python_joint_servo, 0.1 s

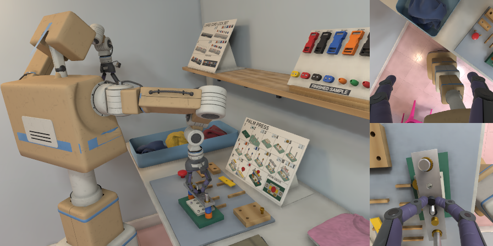R joints 85 73 -117 123 -62 -19 -1, 236 -409 880, 0 0 -100, -73 68 0, 10, tips 0 -14 146, 0 13 146. L joints 139 12 -112 87 -84 48 -111, 377 159 1237, 0 0 -100, 0 -100 0, 126, tips 0 75 146, 0 -74 147. Torso joints 589. Base. Camera -624 -977 1497, 78 55 -30, 54 -83 -10
right.servo_j([1.479, 1.278, -2.047, 2.152, -1.090, -0.328, -0.021])
right.gripper.move(0.010)
right.move_thumb(0.000, -0.014, 0.146)
right.move_index(0.000, 0.013, 0.146)
left.servo_j([2.427, 0.202, -1.951, 1.524, -1.466, 0.832, -1.941])
left.gripper.move(0.126)
left.move_thumb(0.000, 0.075, 0.146)
left.move_index(0.000, -0.074, 0.147)
torso.move(0.589)
base.move(0.000, 0.000, 0.000)

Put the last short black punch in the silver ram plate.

right.servo_j([1.477, 1.279, -2.048, 2.151, -1.087, -0.330, -0.025])
right.gripper.move(0.000)
right.move_thumb(0.000, -0.008, 0.144)
right.move_index(0.000, 0.005, 0.143)
